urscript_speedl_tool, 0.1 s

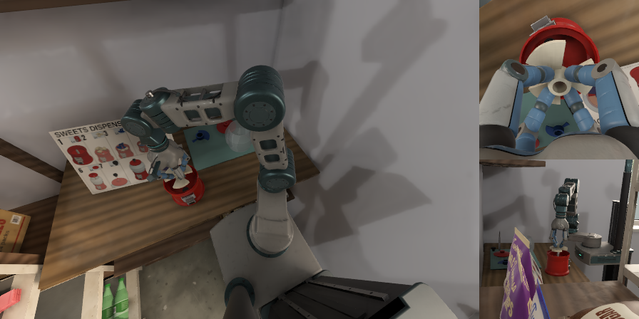R -240 530 301, 0 100 0, -69 0 73, 25, tips 0 -22 158, 23 0 157, 0 22 158, -21 0 158. Base. Camera 707, 0 83 56, 100 0 0

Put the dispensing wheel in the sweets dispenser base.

speedl(in_tool([0.000, 0.000, 0.061, 0.00, 0.00, 0.00]), a=5)
rq_move(238)
set_thumb([0.000, 0.000, 0.000])
set_index([0.000, 0.000, 0.000])
set_middle([0.000, 0.000, -0.010])
set_ring([0.000, 0.000, 0.000])
set_base([0.000, 0.000, 0.00])
